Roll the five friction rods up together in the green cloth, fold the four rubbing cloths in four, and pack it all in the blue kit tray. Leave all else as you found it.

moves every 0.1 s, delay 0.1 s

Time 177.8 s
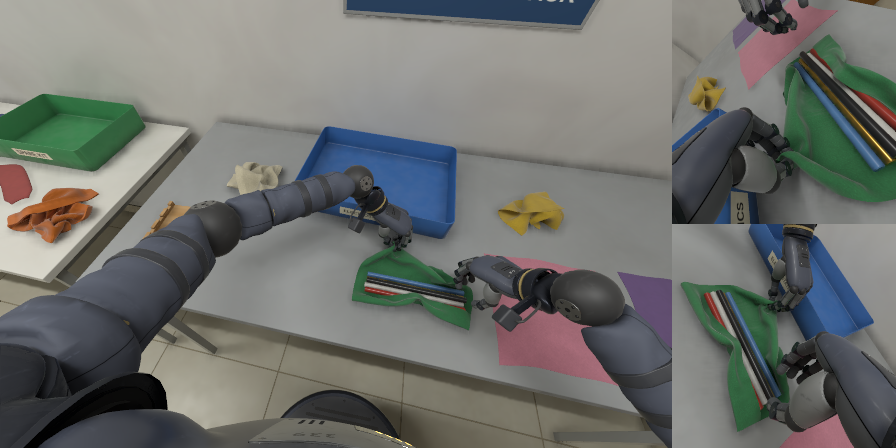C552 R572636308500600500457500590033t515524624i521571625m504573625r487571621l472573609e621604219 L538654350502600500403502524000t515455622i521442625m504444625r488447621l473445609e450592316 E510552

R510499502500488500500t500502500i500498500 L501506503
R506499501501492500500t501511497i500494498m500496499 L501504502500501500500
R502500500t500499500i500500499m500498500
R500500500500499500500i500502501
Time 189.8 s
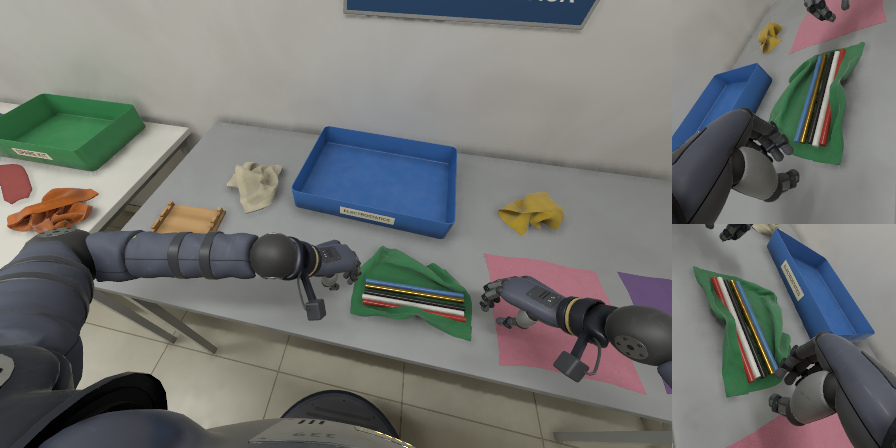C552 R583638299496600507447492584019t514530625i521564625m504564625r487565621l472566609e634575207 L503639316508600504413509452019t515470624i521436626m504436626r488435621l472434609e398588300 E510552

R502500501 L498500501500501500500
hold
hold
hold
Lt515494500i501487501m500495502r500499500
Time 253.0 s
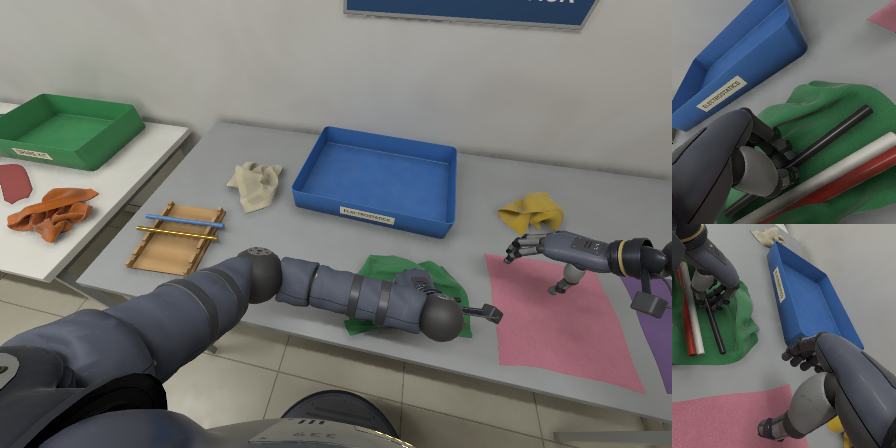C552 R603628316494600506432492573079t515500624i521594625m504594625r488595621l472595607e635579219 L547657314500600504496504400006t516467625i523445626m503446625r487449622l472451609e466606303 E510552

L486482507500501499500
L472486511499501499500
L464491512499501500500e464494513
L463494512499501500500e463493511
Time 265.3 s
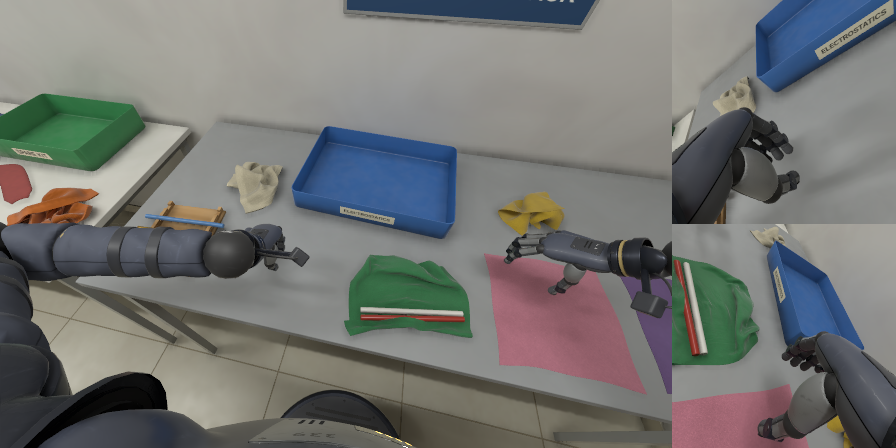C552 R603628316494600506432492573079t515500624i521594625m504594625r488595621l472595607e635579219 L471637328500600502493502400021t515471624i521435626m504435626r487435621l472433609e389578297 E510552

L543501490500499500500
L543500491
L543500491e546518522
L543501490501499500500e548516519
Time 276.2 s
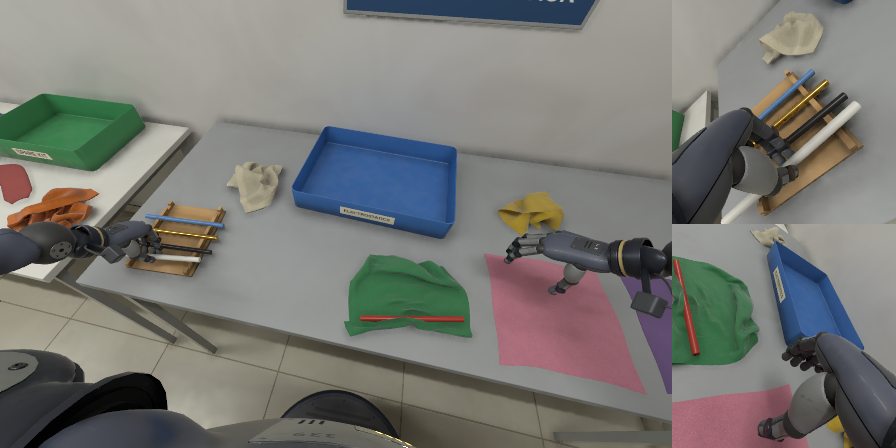C552 R603628316494600506432492573079t515500624i521594625m504594625r488595621l472595607e635579219 L387646337500600500473500404006t516464625i520442626m505444626r487449621l472448610e365547255 E510552

L501506500500506499500
L501508500500504500500
L500508500
L500508500
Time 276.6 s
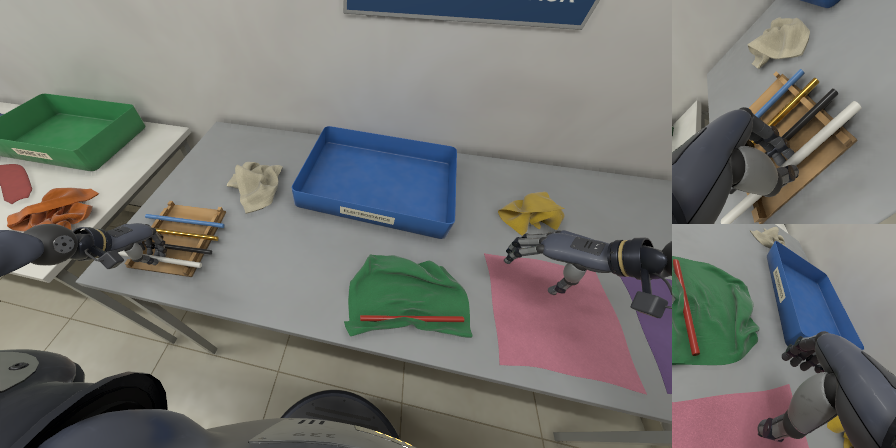C552 R603628316494600506432492573079t515500624i521594625m504594625r488595621l472595607e635579219 L387650337500600500467500406006t516464625i520442626m505444626r487449621l472448610e365549257 E510552

L500507500
L500504500
hold
L500500499
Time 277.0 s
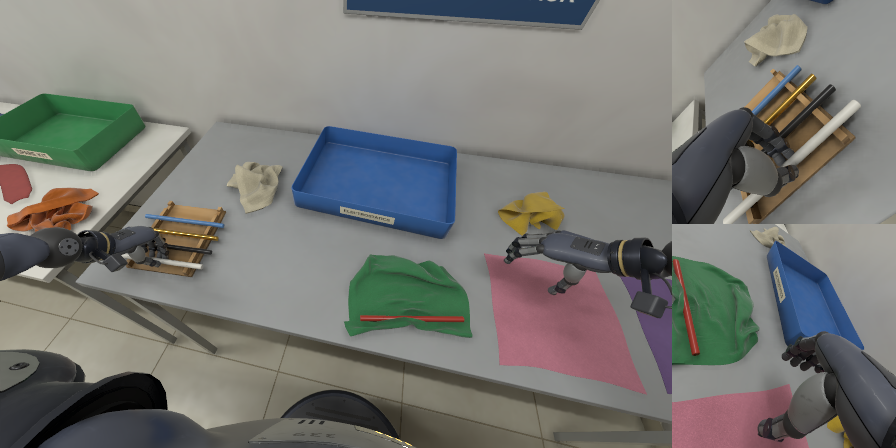C552 R603628316494600506432492573079t515500624i521594625m504594625r488595621l472595607e635579219 L387652337500600500467500406006t516464625i520442626m505444626r487449621l472448610e365550258 E510552

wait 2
Lt501487496i500508497m500504498r500501500
Lt500501500i500501500m500501500r500501500
Lt500501500i500499500m500499500r500498500l500498500
Lt500502500i500497500m500497500r500497500l500497500
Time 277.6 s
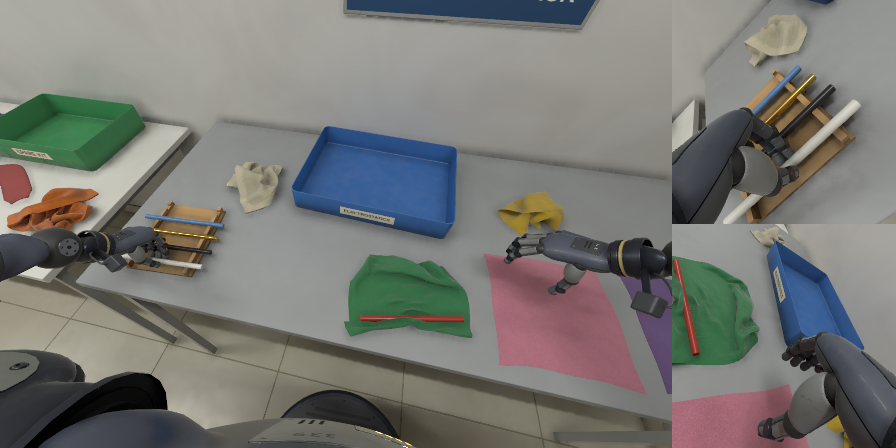C552 R603628316494600506432492573079t515500624i521594625m504594625r488595621l472595607e635579219 L387652337500600500467500406010t516467625i520441627m505443626r487448621l472448609e365550258 E510552

L500500500t500503500i500496500m500496500r500496500l500495500
Lt500506499i500493499m500493499r500492499l500492500
Lt499504499i500496499r500491500l500489500
Lt499502500r500491500
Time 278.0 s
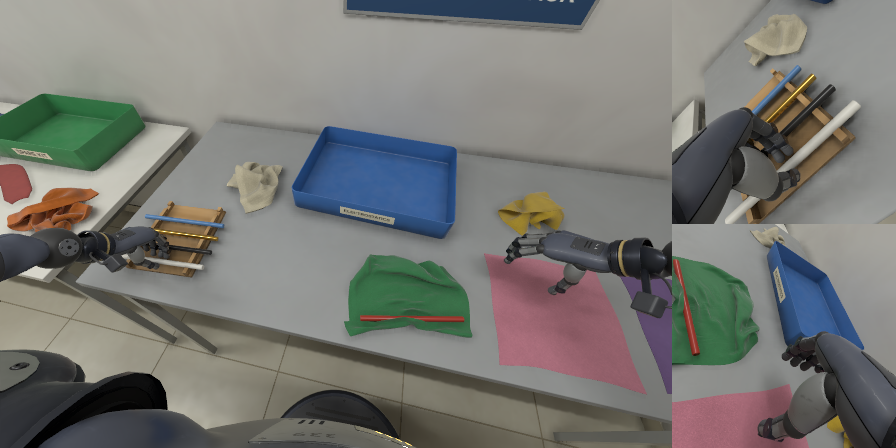C552 R603628316494600506432492573079t515500624i521594625m504594625r488595621l472595607e635579219 L387652337500600500467500406021t516471624i520434626m505437625r487440621l472439609e365550258 E510552

Lt499500500i501501500r500495501l500494500
hold
hold
hold
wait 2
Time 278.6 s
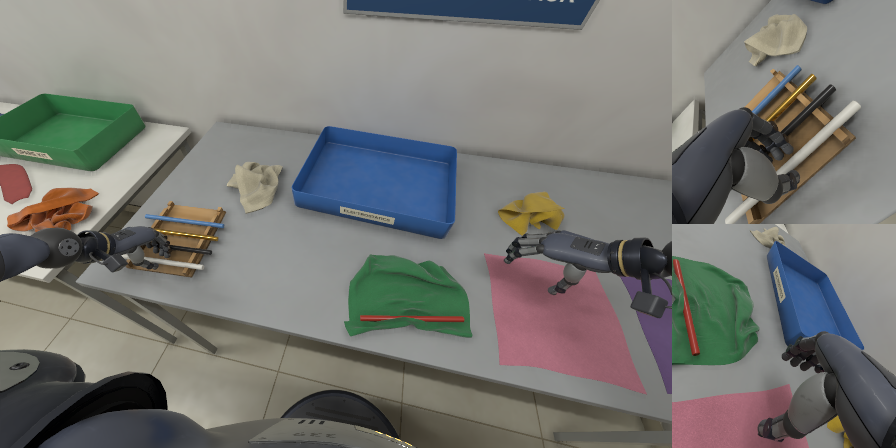C552 R603628316494600506432492573079t515500624i521594625m504594625r488595621l472595607e635579219 L387652337500600500467500406021t515471624i521435626m505435625r487435622l472433609e365550258 E510552

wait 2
L500489500
L501478499
L506475496500497500500
L513478494500493500500
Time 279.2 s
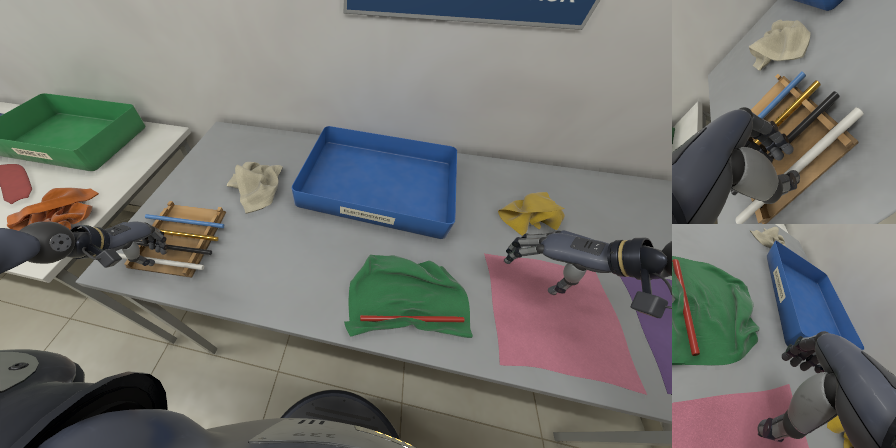C552 R603628316494600506432492573079t515500624i521594625m504594625r488595621l472595607e635579219 L388644336500600500469500405021t515471624i521435626m505435625r487435622l472433609e365546255 E510552

L516481492500491500500
L522486491500490500500
L527490490500490500500
L532493490500491500500
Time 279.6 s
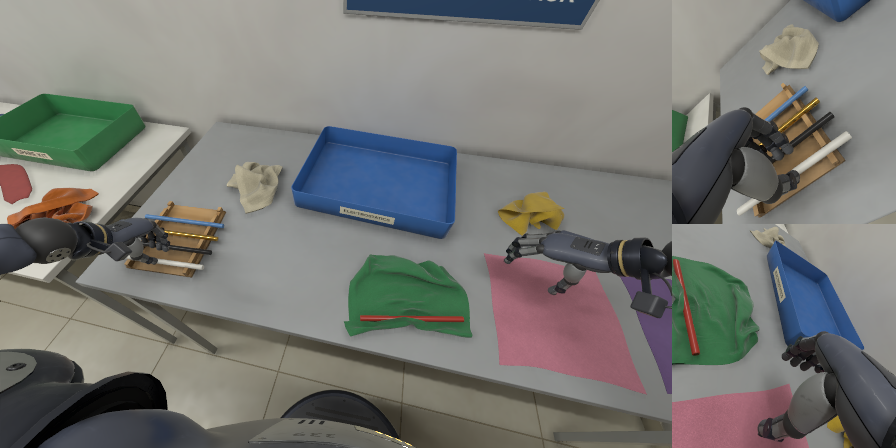C552 R603628316494600506432492573079t515500624i521594625m504594625r488595621l472595607e635579219 L397638333500600500482500402021t515471624i521435626m505435625r487435622l472433609e365542251 E510552

L537496491501494500500
L541499491501497500500
L543500492500498500500
L544500492
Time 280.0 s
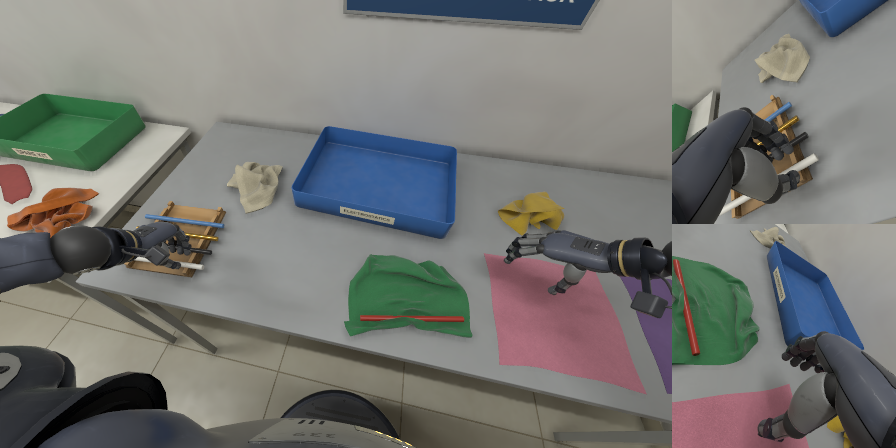C552 R603628316494600506432492573079t515500624i521594625m504594625r488595621l472595607e635579219 L414637329500600501489501401021t515471624i521435626m505435625r487435622l472433609e365547254 E510552

L544500492
L543500493500499500500
L543501493
L544501493
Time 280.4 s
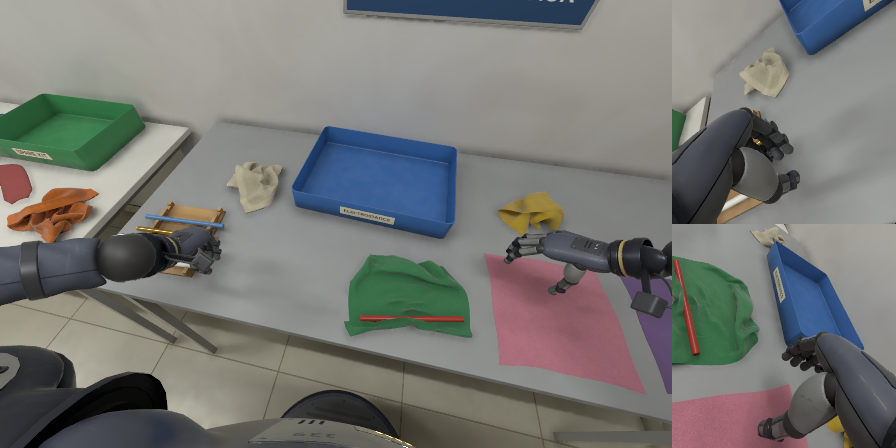C552 R603628316494600506432492573079t515500624i521594625m504594625r488595621l472595607e635579219 L433637326500600501490501401021t515471624i521435626m505435625r487435622l472433609e366556264 E510552

L544501493501499500500
L543500493e517527536
L543500494e521528537
L543500494500500500500e526531536
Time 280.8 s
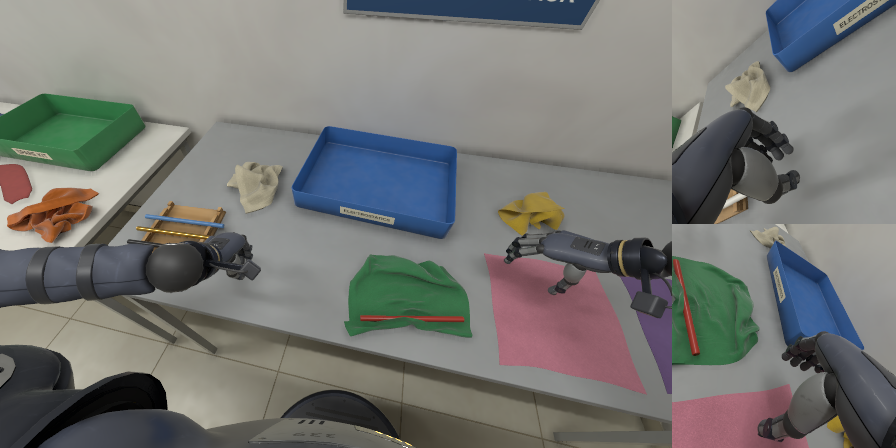C552 R603628316494600506432492573079t515500624i521594625m504594625r488595621l472595607e635579219 L453637323500600502491502400021t515471624i521435626m505435625r487435622l472433609e374569279 E510552

L544501493500499500500e530533536
L544501494
L543501494500499500500
L543501494
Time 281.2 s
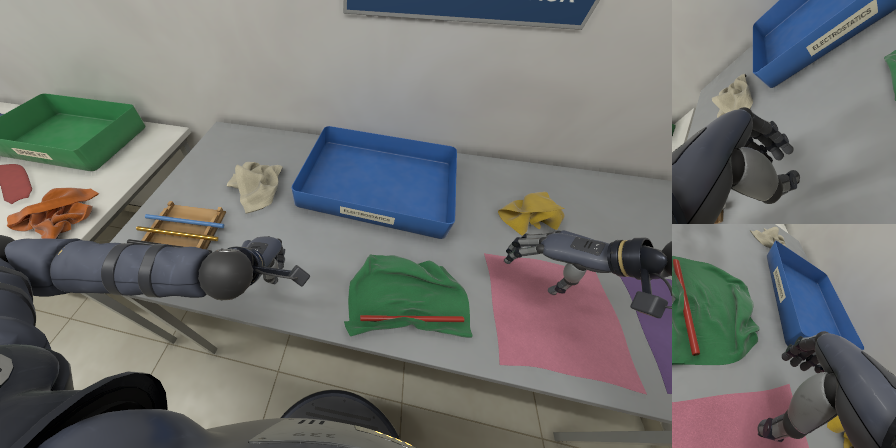C552 R603628316494600506432492573079t515500624i521594625m504594625r488595621l472595607e635579219 L472637320500600502492502400021t515471624i521435626m505435625r487435622l472433609e389583294 E510552

L543500493
L543500493501499500500e547523524
L543501493e549520521
L544501493e550519517
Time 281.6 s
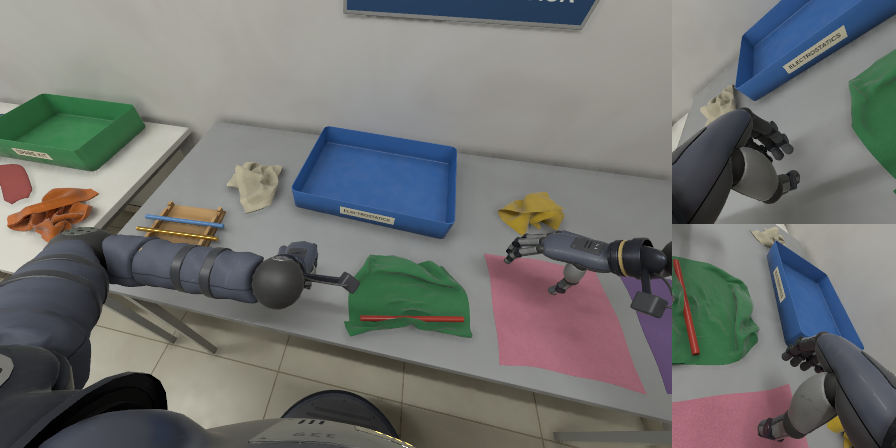C552 R603628316495600506432492573079t515500624i521594625m504594625r488595621l472595607e635579219 L490638318500600503494503400021t515471624i521435626m505435625r487435622l472433609e409594304 E510552

L543500493500499500500e550517513
L543500493e549514510
L543501492e549512506
L543501492501499500500e548510504
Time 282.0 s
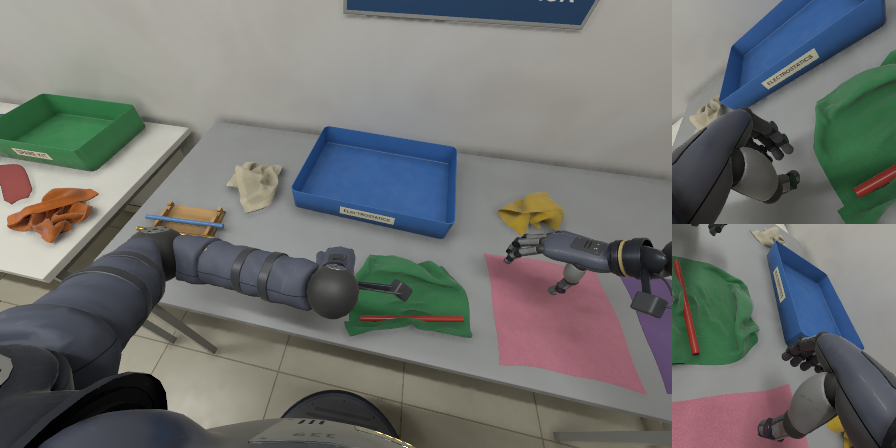C552 R603628316494600506432492573079t515500624i521594625m504594625r488595621l472595607e635579219 L509638315500600503495503400021t515471624i521435626m505435625r487435622l472433609e431600309 E510552

L542501491e547508501
L542501491e546507498
L542502490500499499500e545506495
L542503489501499499500e544504492
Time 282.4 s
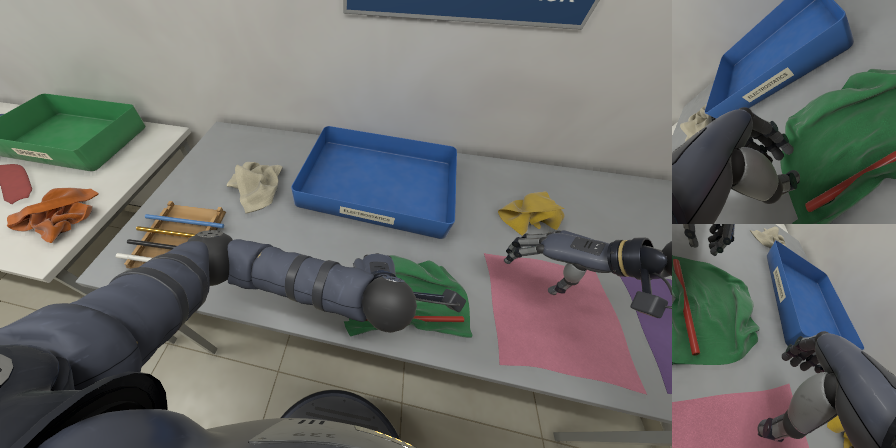C552 R603628316494600506432492573079t515500624i521594625m504594625r488595621l472595607e635579219 L528638311500600503496503400021t515471624i521435626m505435625r487435622l472433609e451603308 E510552

L542505487e544503490
L542507486501499500500e542502488
L541509487
L536514488501499499500t500497500i500502500r500501500l500501500
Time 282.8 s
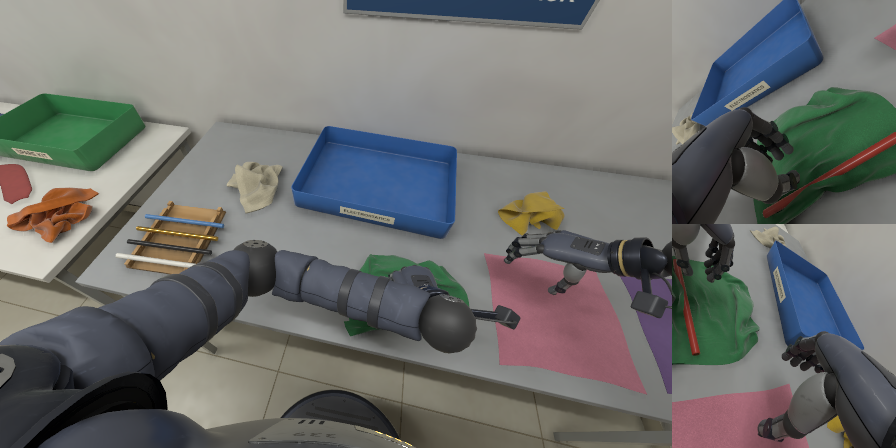C552 R603628316494600506432492573079t515500624i521594625m504594625r488595621l472595607e635579219 L546642305499600505498505400021t515471624i521435626m505435625r487435622l472433609e470605303 E510552

L528523490501499499500t500493499i500505499m500501500
L518526493t500498500i500502500m499500500r500501500l500502500
L508522497t500501500m499502500
L502515500i500498500
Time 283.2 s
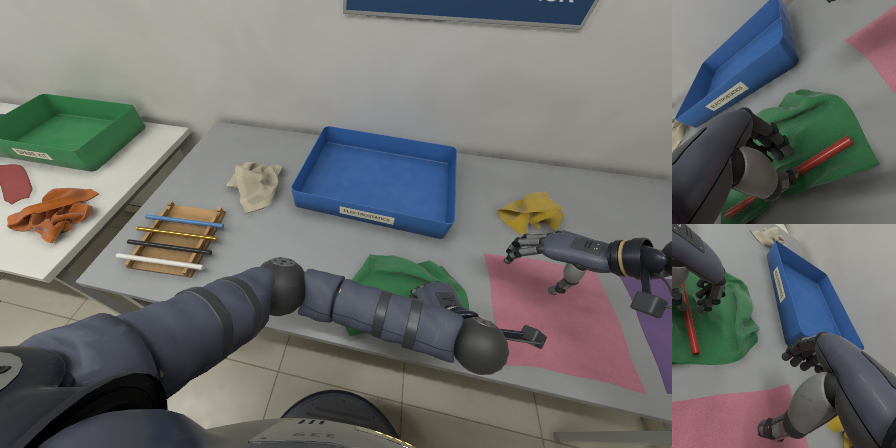C552 R602628316494600506432492573079t515500624i521594625m504594625r488595621l472595607e635579219 L555652302500600506499506400016t515468624i521438626m504436625r487436622l472434610e477607297 E510552

L499507501m500501500
L499502500
hold
hold
L500501500500499500500
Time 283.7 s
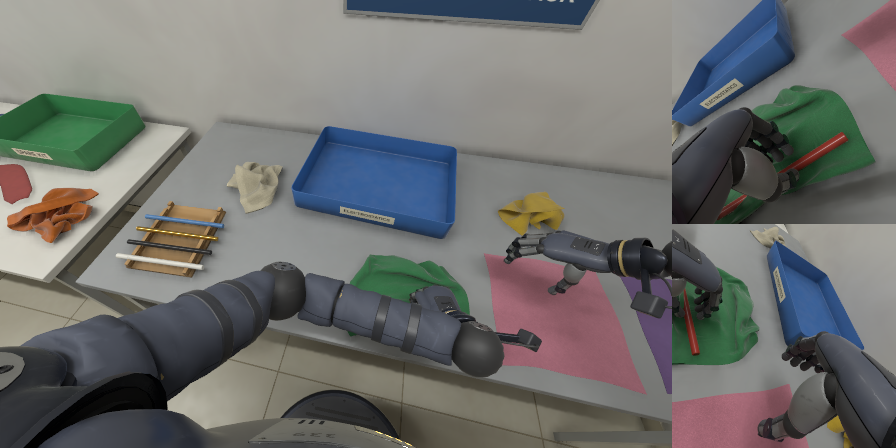C552 R603628316494600506432492573079t515500624i521594625m504594625r488595621l472595607e635579219 L555653303500600506499506400017t515469624i521437625m504437625r487436622l472435609e477608296 E510552

L499502500r500501500
L499503500t500496499i500502499m500501499
L500505501t500501500i500499500m501500500
L500506501t500497499i500502500m500501500
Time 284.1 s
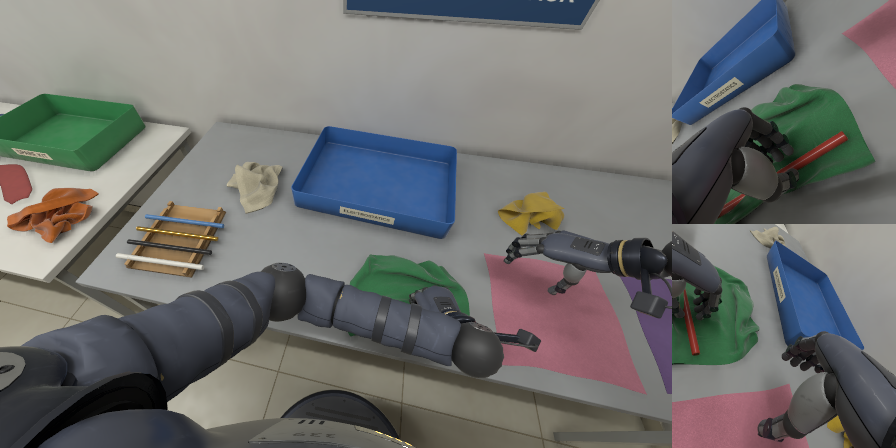C552 R603628316494600506432492573079t515500624i521594625m504594625r488595621l472595607e635579219 L555655303500600506500506400014t515467624i521438625m504438625r487437622l472435609e477609296 E510552

L500505501t501492498i499504499m500502500
L500503501t501486496i499507498m500504499
L500502500499499500500t500504502i500498501m500499501
Lt499509503m500498501
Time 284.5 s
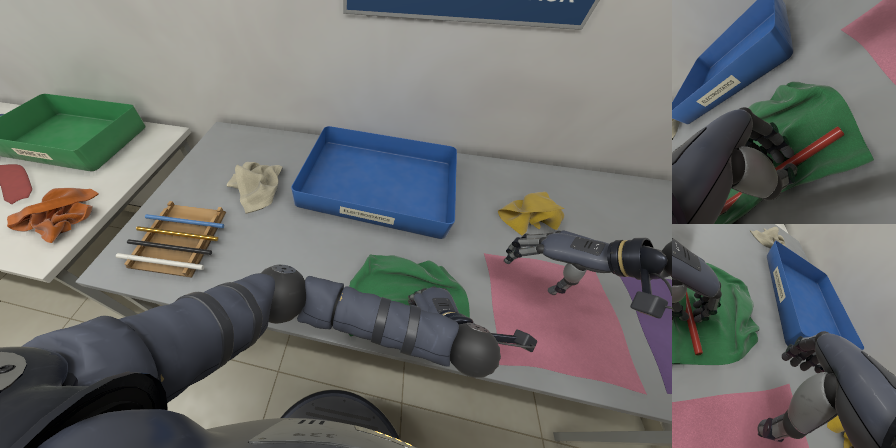C552 R603628316494600506432492573079t515500624i521594625m504594625r488595621l472595607e635579219 L555657303500600505500505400005t516460622i520441624m504440624r487437622l472435609e477609295 E510552

L499501500500500500500t499510503i501496502m500497501
Lt500504501i500499500m500499500
Lt500501500
Lt500499500
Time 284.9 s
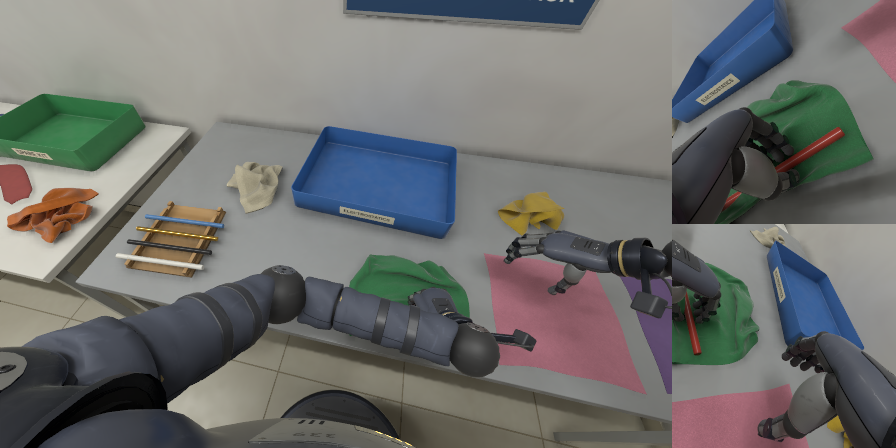C552 R603628316494600506432492573079t515500624i521594625m504594625r488595621l472595607e635579219 L555657303500600505500505400018t515470625i521437626m504437625r487437622l472435609e477609295 E510552

L500500500t500499499
L500501500
L500502500
L500503500
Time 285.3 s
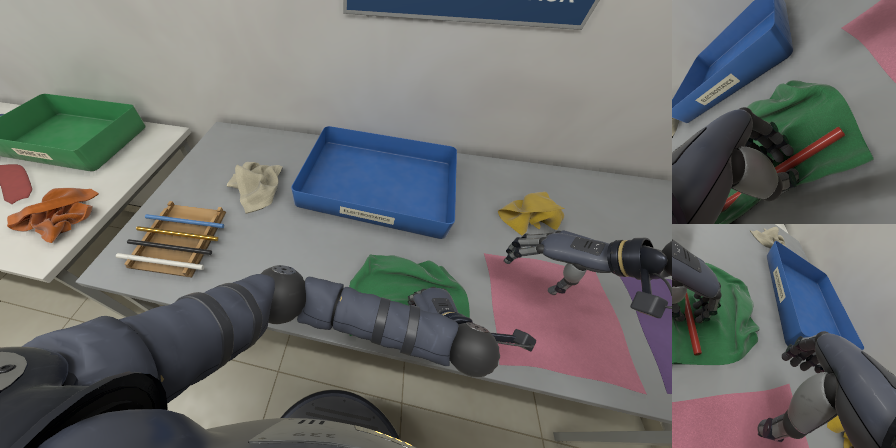C552 R603628316494600506432492573079t515500624i521594625m504594625r488595621l472595607e635579219 L555657303500600505500505400016t515469624i521437625m504437625r487437622l472435609e477609295 E510552

hold
L499503500t501497500i500504500m500504500r500505500l501505500
Li500505500m500505500l501506500
L499502501t501497501i500505500m500505500r500506500l500506500
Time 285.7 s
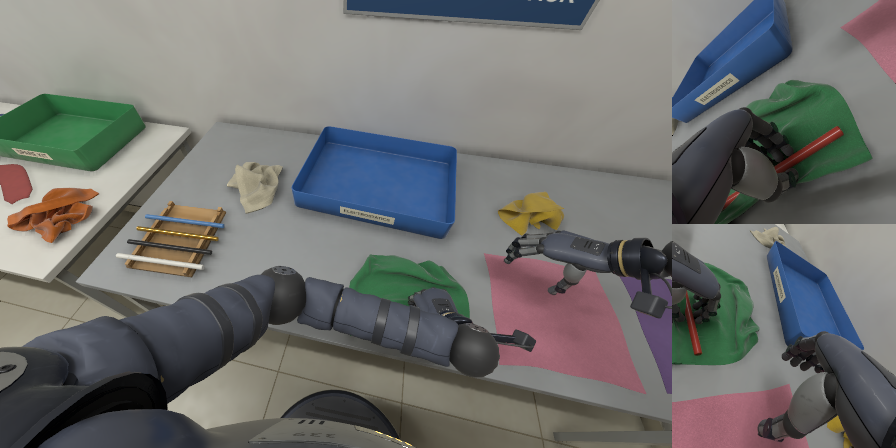C552 R603628316494600506432492573079t515500624i521594625m504594625r488595621l472595607e635579220 L555657303500600505500505400013t515467624i521439625m504439625r487440622l472438610e477609295 E510552

Lt500499501i500505500r500506500l500506500
Lt501497499i500503499m500502499r500506500l500505500
Lt501486496i500508497m500505498r501503499l500505500
Lt502478492i499512495m500507497r501505498
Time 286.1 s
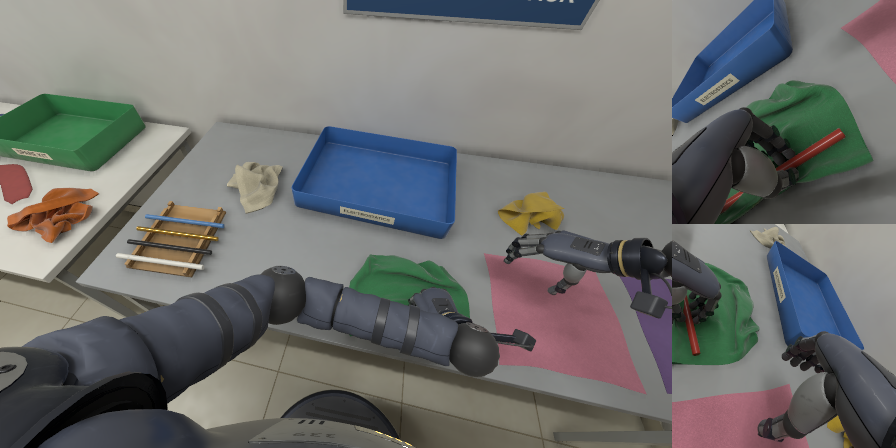C552 R603628316494600506432492573079t515500624i521594625m504594625r488595621l472595607e635579219 L555657303500600505500505400009t515467625i521443626m504443625r487445623l472445610e477609295 E510552

L500502500t503476491i499513495m500507497
Lr500504498
hold
hold
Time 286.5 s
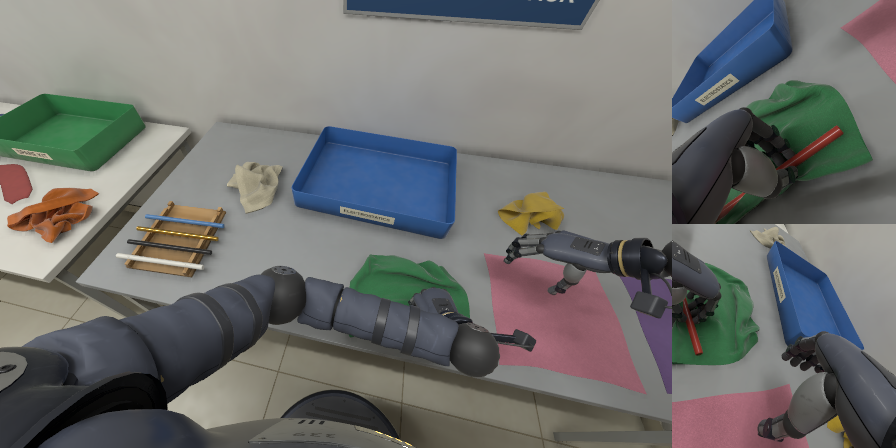C552 R603628316494600506432492573079t515500624i521594625m504594625r488595621l472595607e635579219 L555657303500600505500505400006t515465624i521444625m503444625r487446622l472447610e477609295 E510552

Lr501503499l500501500
hold
hold
L500501502
L500499503
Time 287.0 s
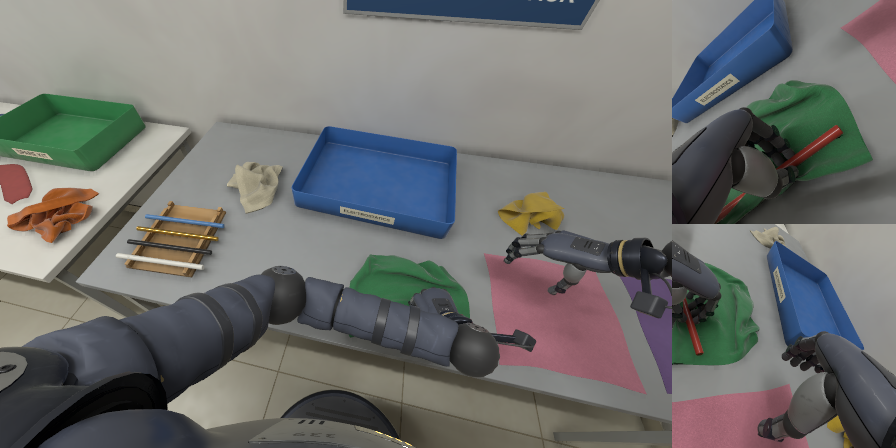C552 R603628316494600506432492573079t515500624i521594625m504594625r488595621l472595607e635579219 L555657303500600505500505400006t515465624i521443625m503444625r487446622l472448610e477609295 E510552

L500497504
L501495505
L501494505
L501494504
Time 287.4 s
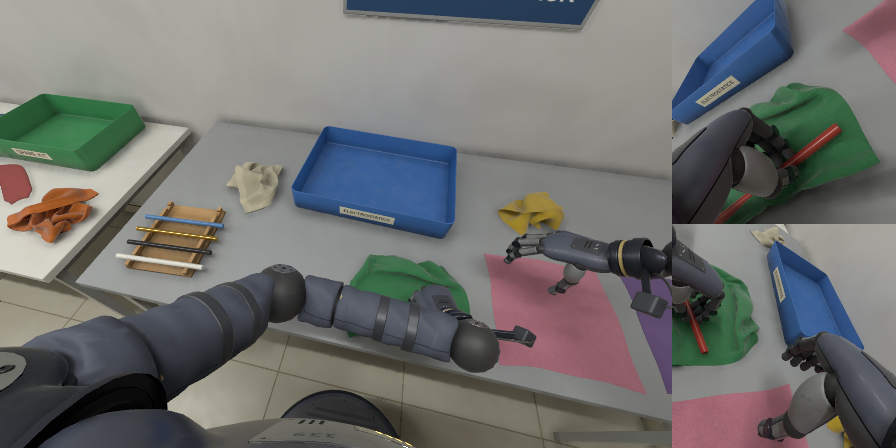C552 R603628316494600506432492573079t515500624i521594625m504594625r488595621l472595607e635579219 L556656305500600505500505400006t516465624i521443625m503444625r488447621l472448610e477608296 E510552

L500494503
L500494503
L500494504
L501494503
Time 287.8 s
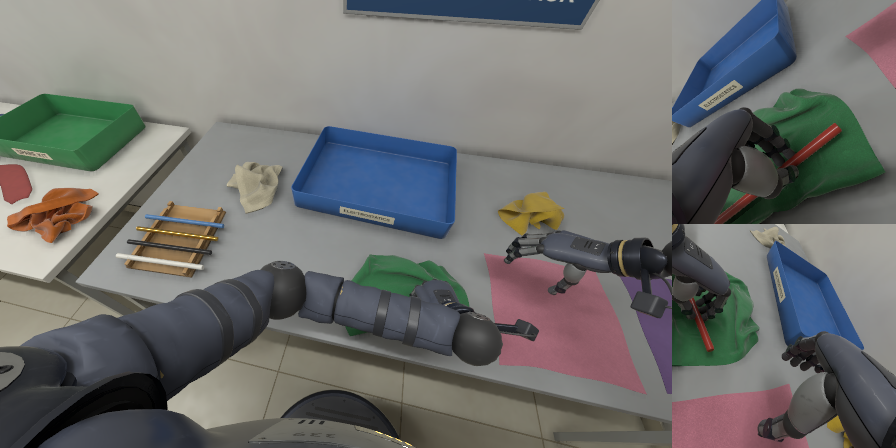C552 R603628316494600506432492573079t515500624i521594625m504594625r488595621l472595607e635579219 L556653306500600505500505400006t516465624i521443625m503444625r488447621l472448610e477607297 E510552

L500495502
L500496501
hold
hold
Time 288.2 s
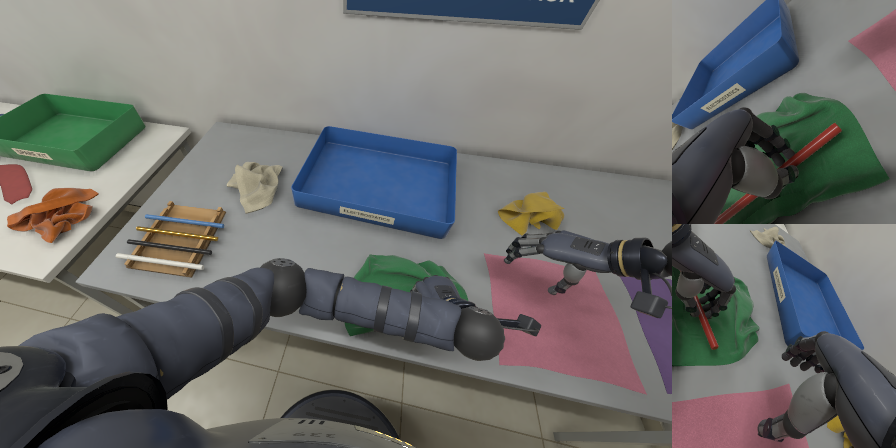C552 R603628316494600506432492573079t515500624i521594625m504594625r488595621l472595607e635579219 L556651307500600505500505400006t516465624i521443625m503444625r488448621l472448610e477607298 E510552

hold
L491496504499501500500
L482491508499502500500
L473488512499503500500e472496517
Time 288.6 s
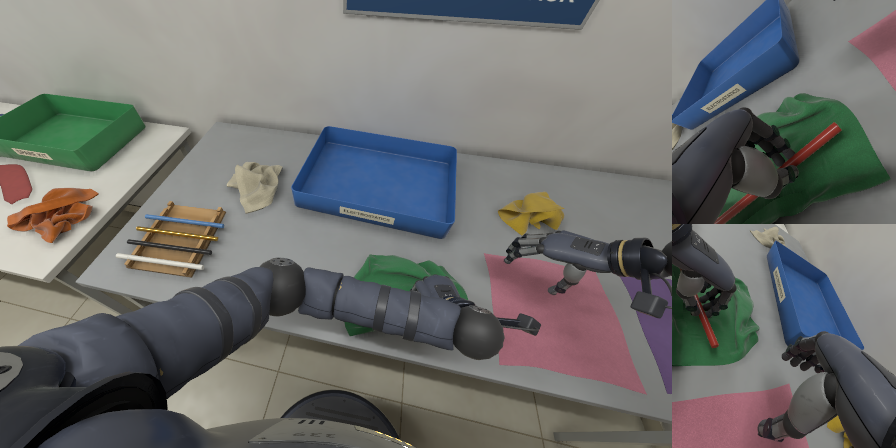C552 R602628316494600506432492573079t515500624i521594625m504594625r488595621l472595607e635579219 L553650309500600504499504400006t516465624i521443625m503444625r488448621l472448610e473607300 E510552

L467488513498503500500e466495518
L464490515498503500500e462496516
L464492515499503500500e461496513
L465494516499502500500e461495511
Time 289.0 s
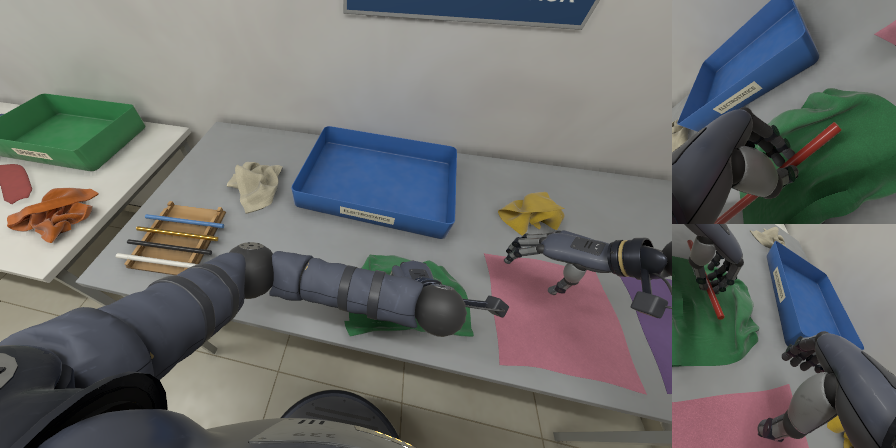C552 R603628316494600506432492573079t515500624i521594625m504594625r488595621l472595607e635579219 L540645314501600502494502400006t516465624i521443625m503444625r488448621l472448610e457605307 E510552

L465496516499502500500e462493509
L464496516
L464496516500501501500
L464497517500502501500
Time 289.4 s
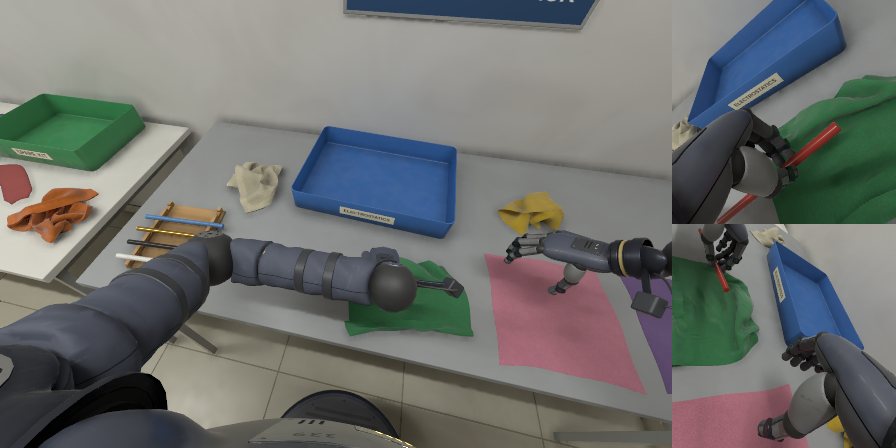C552 R603628316494600506432492573079t515500624i521594625m504594625r488595621l472595607e635579219 L524643321501600501492502400006t516465624i521443626m503444625r488449621l472448610e440602309 E510552

L464497517
L464497517500502500500e460487500
L465497516e461485499
L465497516499502500500e461485496
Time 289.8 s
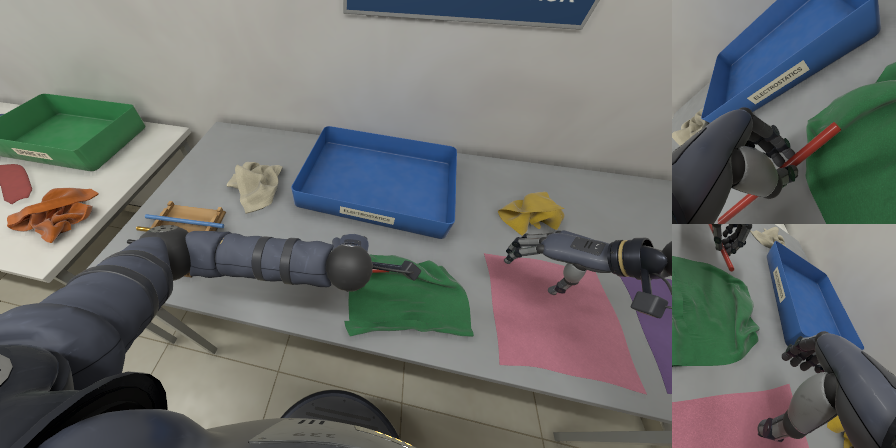C552 R603628316494600506432492573079t515500624i521594625m504594625r488595621l472595607e635579219 L508642328500600502489502401006t516464624i521443626m503444625r488449621l472448610e422597309 E510552

L464498517e462485493
L464498517500501500500
L464498517500502500500
L465499517
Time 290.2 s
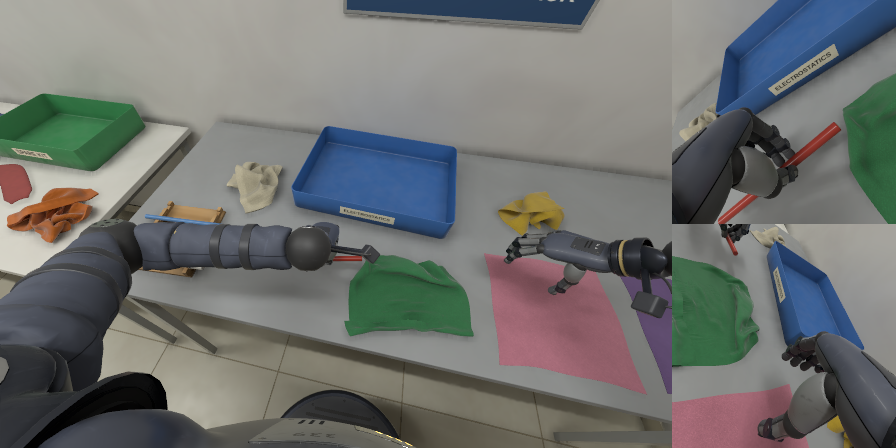C552 R603628316494600506432492573079t515500624i521594625m504594625r488595621l472595607e635579219 L493641335501600501487501401006t516464624i521443626m503444625r488449621l472448610e406590305 E510552

L465498518500501500500
L465499517500502500500e470481487
L464499517
L464499517500502500500
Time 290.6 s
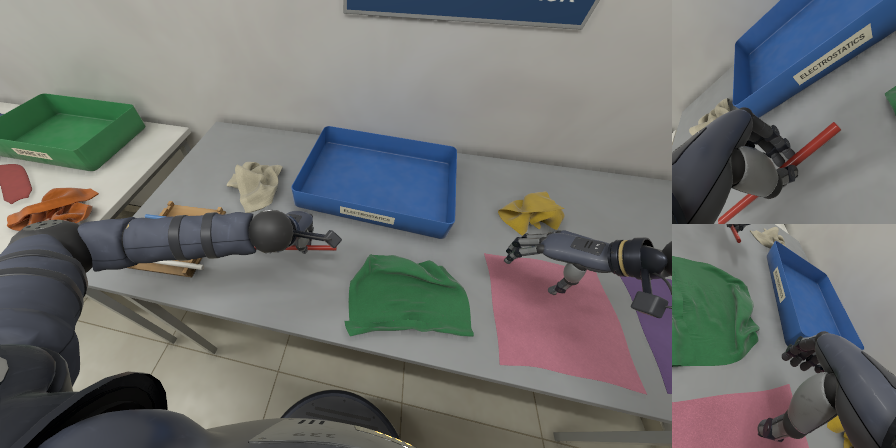C552 R603628316494600506432492573079t515500624i521594625m504594625r488595621l472595607e635579219 L477641343500600501484501401006t516464624i521443626m503444625r488449621l472448610e393583299 E510552

L464500517
L464500517500501500500
L464500517500501500500
L465500517500501500500
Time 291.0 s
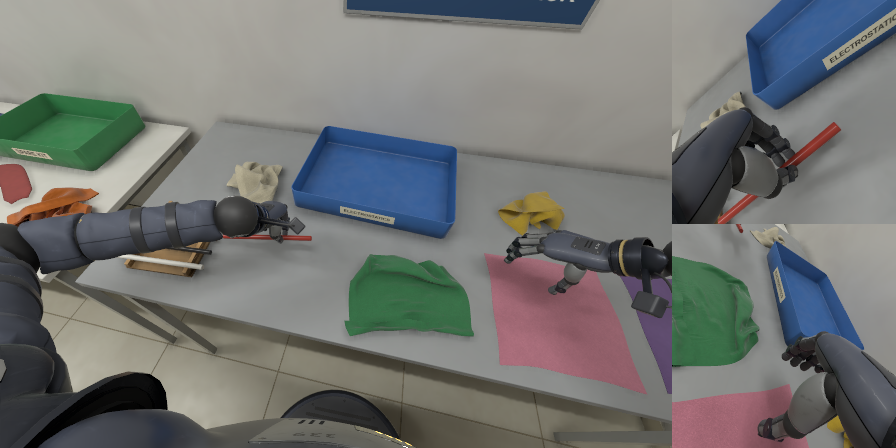C552 R603628316494600506432492573079t515500624i521594625m504594625r488595621l472595607e635579219 L462640350501600500482500402006t516464624i521443626m503444625r488449621l472448610e383576291 E510552

L465500517500501500500
L465500517500501500500e488485489
L464500517500501500500
L464500517
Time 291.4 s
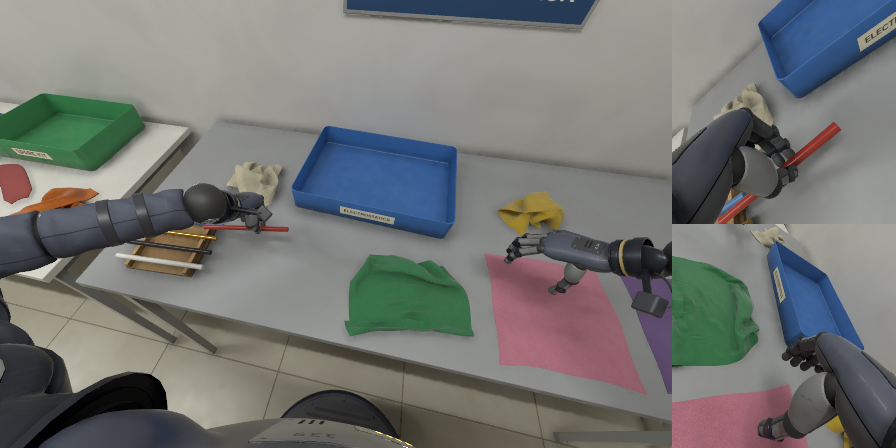C552 R603628316494600506432492573079t515500624i521594625m504594625r488595621l472595607e635579219 L446641358501600500480500402006t516464624i521443626m503444625r488449621l472448610e378570286 E510552

L465501517500501500500
L465501517
L465500517501501501500
L465500518501502501500
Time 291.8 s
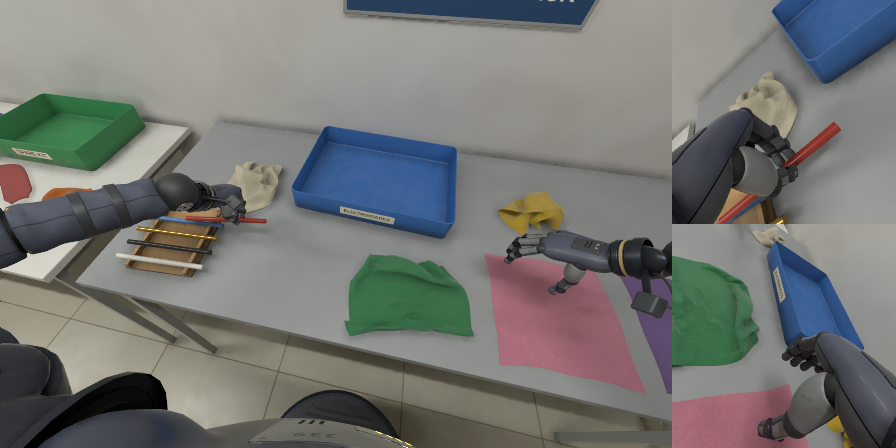C552 R603628316494600506432492573079t515500624i521594625m504594625r488595621l472595607e635579219 L431641365501600500479500402006t516464624i521443626m503444625r488449621l472448610e375567283 E510552

L465501518
L465502518500501500500
L465502519500501500500
L467504519500501500500
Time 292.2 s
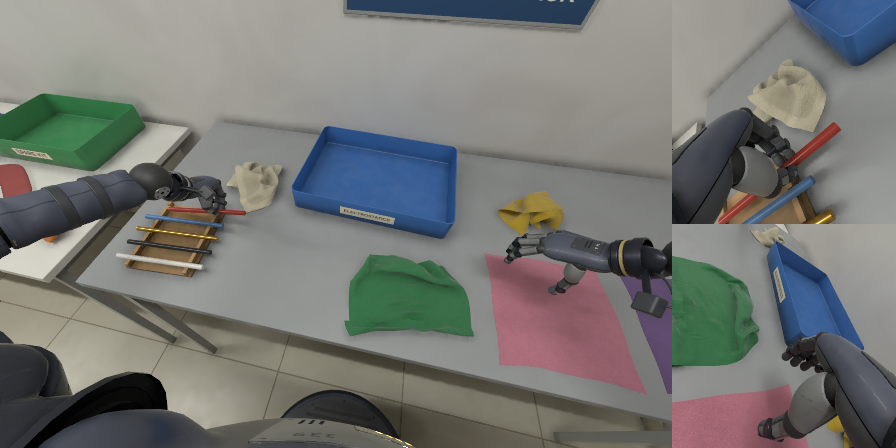C552 R603628316494600506432492573079t515500624i521594625m504594625r488595621l472595607e635579219 L415642373500600500477500403006t516464624i521443626m503444625r488449621l472448610e375566282 E510552

L470506519
L477507515e505502508
L485507509
L494504504
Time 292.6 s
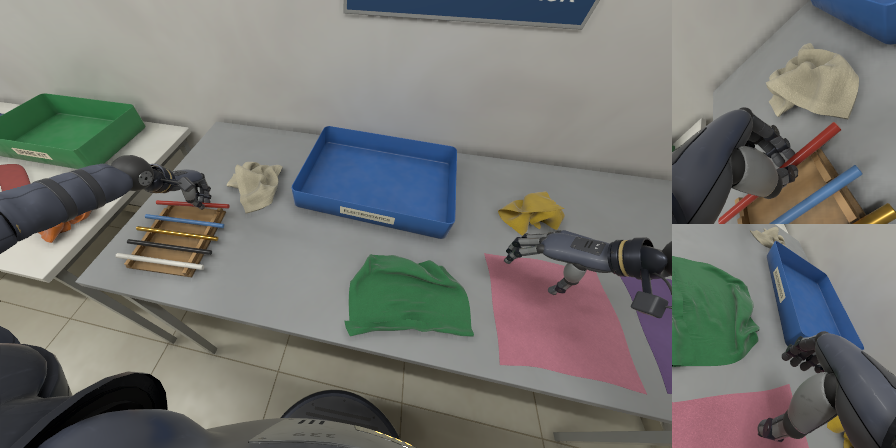C552 R603628316494600506432492573079t515500624i521594625m504594625r488595621l472595607e635579219 L404644380500600500476500403006t516464624i521443626m503444625r488449621l472448610e377567285 E510552

hold
hold
hold
hold
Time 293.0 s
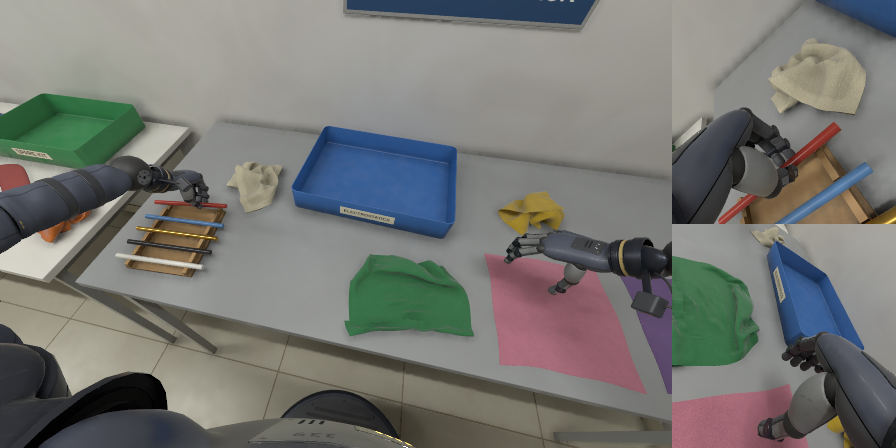C552 R603628316494600506432492573079t515500624i521594625m504594625r488595621l472595607e635579219 L403645381500600500476500403006t516464624i521443626m503444625r488449621l472448610e377568286 E510552

L500502500500501500500
L500505500
L500507500500501500500
L500509500500502500500i499515495m501507498r500501500
